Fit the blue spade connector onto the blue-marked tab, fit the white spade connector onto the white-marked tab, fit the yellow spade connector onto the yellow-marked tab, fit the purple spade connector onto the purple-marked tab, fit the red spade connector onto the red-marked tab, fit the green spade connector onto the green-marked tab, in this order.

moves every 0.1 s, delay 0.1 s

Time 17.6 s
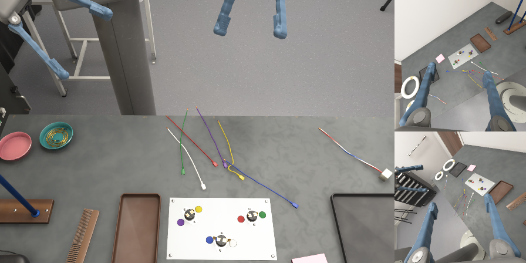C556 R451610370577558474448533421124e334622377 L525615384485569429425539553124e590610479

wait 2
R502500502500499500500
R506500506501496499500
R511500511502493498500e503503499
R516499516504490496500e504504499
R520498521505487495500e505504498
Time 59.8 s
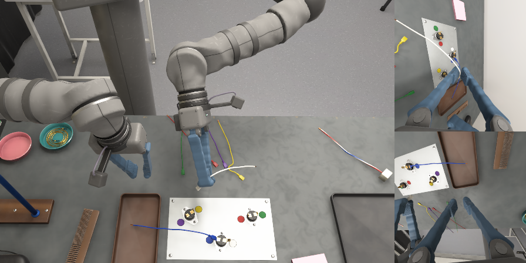C556 R469677341516599505401516507016e379622362 L507673329514564425473429435003e564626427

L529512469506525497500
L529512469506525497500
L529512469506524497500
L529514469506523497500
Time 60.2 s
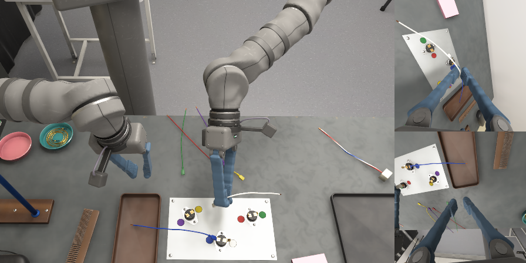C556 R469677341516599505401516507016e379622362 L515677320497569428454435439003e569618430

L528519470505521497500
L527523471504518498500
L523526473503515498500
L518527478502512498500
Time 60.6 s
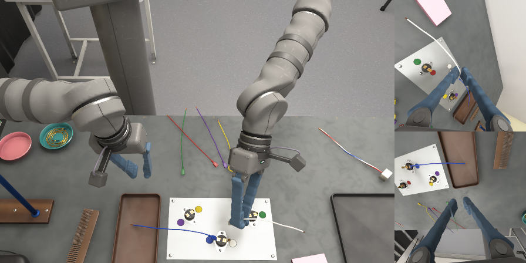C556 R469677341516599505401516507016e379622362 L523683311484574435440440447003e568614428

L508525485502509498500
L500521492
L494516497
L493512499
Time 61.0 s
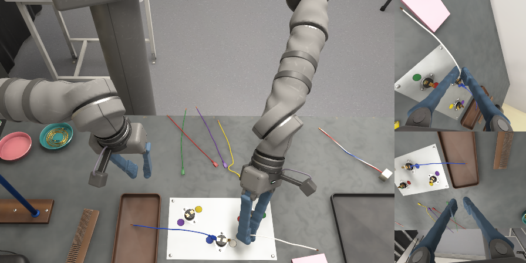C556 R469677341516599505401516507016e379622362 L526690306479576438434442452003e563617424

L494507500
hold
hold
hold
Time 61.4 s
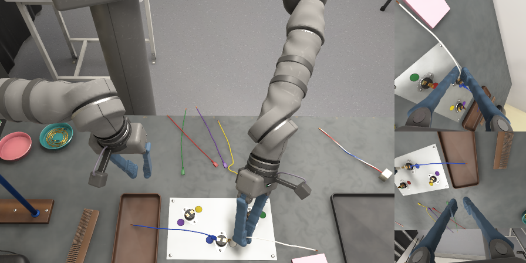C556 R469677341516599505401516507016e379622362 L524693306479576438434442452003e562619423

hold
L500501500
L499501499499501501500
L499502499
L498502499
L498503500
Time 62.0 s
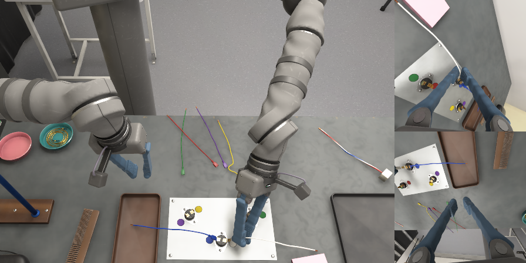C556 R469677341516599505401516507016e379622362 L524693306478575438434442453003e562619423

L497503500
L496504501
L495505502
L493507502
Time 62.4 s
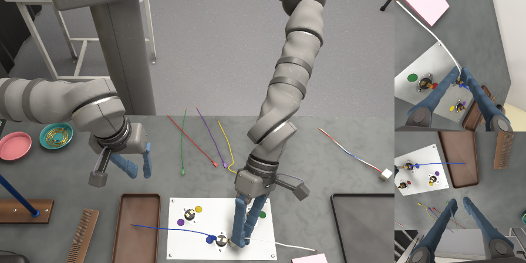C556 R469677341516599505401516507016e379622362 L524694306478575437434441453003e562620423

L491509503501500500500
L489511504
L487512504
L487512504
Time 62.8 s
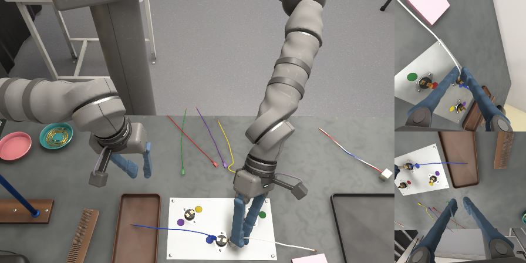C556 R469677341516599505401516507016e379622362 L523694306479575437435441452003e562620423

hold
hold
R500500500
hold
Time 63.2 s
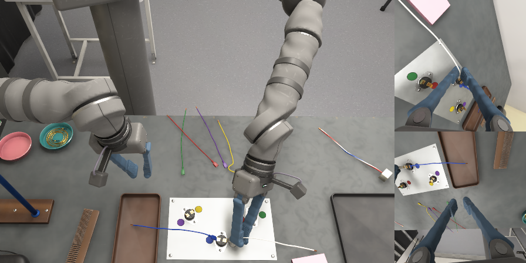C556 R469677341516599505401516507016e379622362 L523694306479575437435441452003e562620423

hold
hold
L491510500
L492510498
L494509497
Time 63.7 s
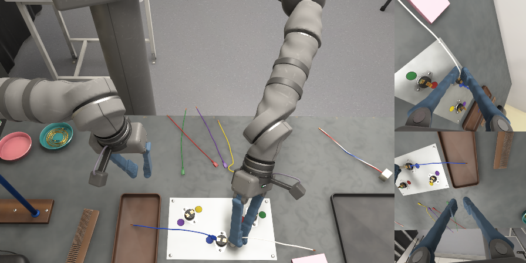C556 R469677341516599505401516507016e379622362 L523695306479575437434441452003e562620423

L495507497
L493508499
R499501499 L491509500
L489511501
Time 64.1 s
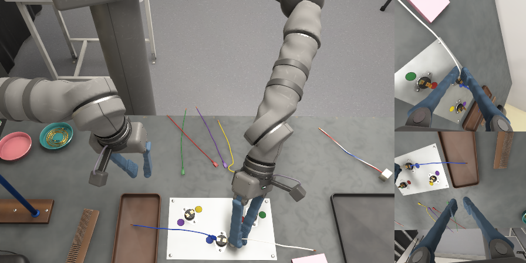C556 R469676341516599505401516507016e379622362 L522695306478575438434442452003e561621422

L488512502
L488512503
L489511503
L492507503
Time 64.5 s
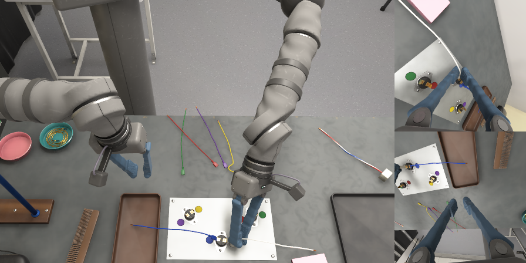C556 R469677341516599505401516507016e379622362 L522695306479575437435441452003e561621422

R500500500 L495503502
L498501501
L500499500
R500500500 L501498500
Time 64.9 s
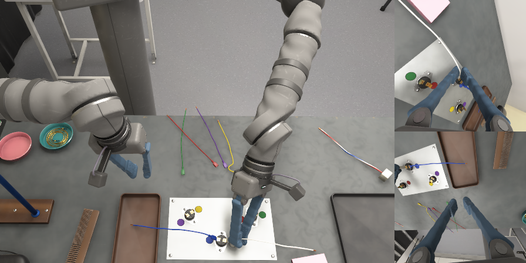C556 R468677341516599505401516507016e379622362 L522695306479575437434442452003e561621422

hold
hold
hold
hold
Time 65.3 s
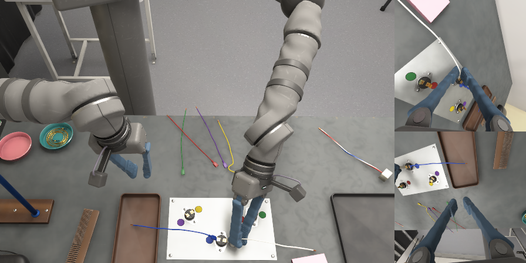C556 R468677341516599505401516507016e379622362 L522695306478575438434442452003e561621422

hold
L502498500500500500510
L502498500500500500509
hold
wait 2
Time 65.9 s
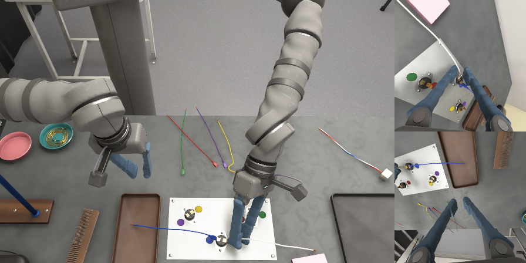C556 R469677341516599505401516507016e379622362 L523695306478575438434442452015e561620422

R500500500
L500498502
L501495504e505493503
L503488508
L505480513
L505473516
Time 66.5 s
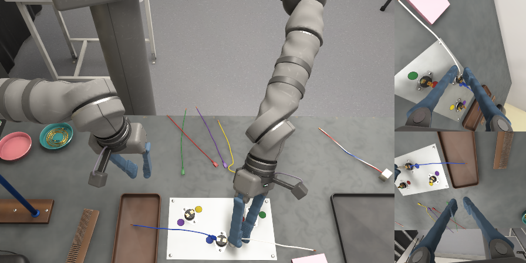C556 R469677341516599505401516507016e379622362 L523693307478575438434442452015e562619423

L505470517
L504475513
L503484508
L501492504
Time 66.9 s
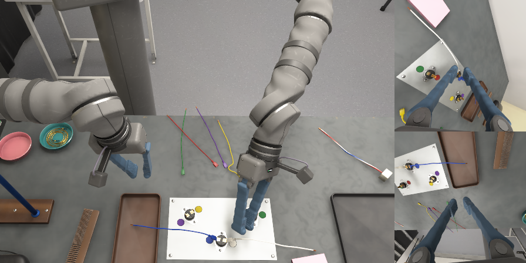C556 R469677341516599505401516507016e379622362 L525685312478575438434442452015e568614427

hold
hold
hold
hold
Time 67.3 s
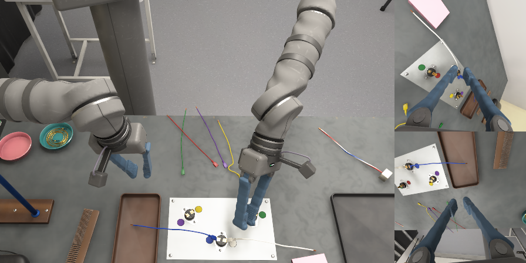C556 R469677341516599505401516507016e379622362 L525683313478575438434442452015e569613428

R503498501497501499520 L501500505502500499503
R506495503493502498500 L502500512505499497503
R511490506487503496500 L504500523510499494503
R515486508482504494500 L506500533515498492503
R519482510478505492500 L507500540519498490503
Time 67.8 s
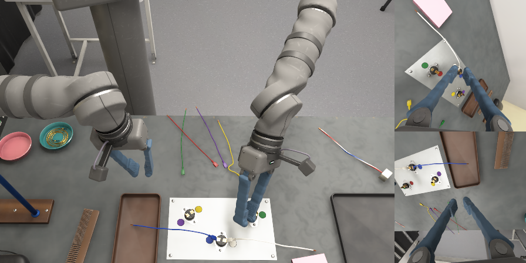C556 R470676342518598499402518508016e378622362 L526683315480578441433445450015e569611429

R521481511477505491500 L508500544521498489503e500471496
R521480512476505491500 L509500547522498488503
R521479512476505491500 L509500547522498488503
R522479512475506491500 L508503546522498488500
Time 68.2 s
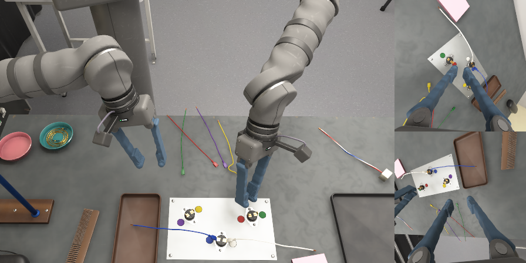C556 R476670344524594475404527507036e377622362 L528683328490590457429463439015e570604428

R522478512475506491500 L508507544522498489500
R521479512475506491500 L507516539520498490500
R521479512475506491500 L507524533517499491500
R520479512475505491500 L505527525514499493500
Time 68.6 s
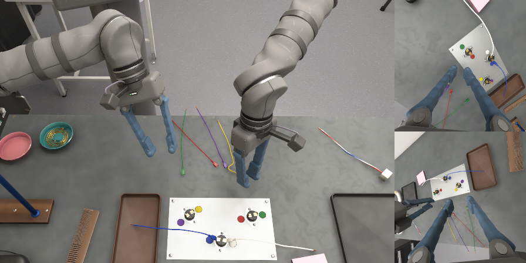C556 R482664348530582450407537505036e382622362 L531685341502597477428485432018e568598426

R520480511477505492500 L503524517510499494500
R514485509483504494500 L502516510
R509491505
hold
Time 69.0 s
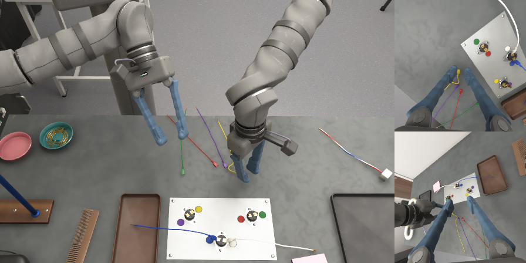C556 R488658351533564431411545500036e391623362 L532692348509599489428499431018e565600423

R501498501498500499500
hold
R500500500
hold
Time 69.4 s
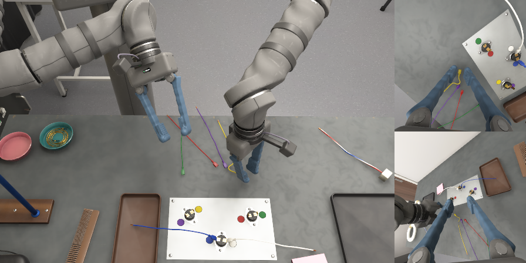C556 R489657352533561428411546499036e392624363 L532693348510599490428500430018e565600423

hold
R502498501497501499500 L500505500
R504495503495501498500 L500510499
R505495504494501498500 L500517499501501500500
L500520499
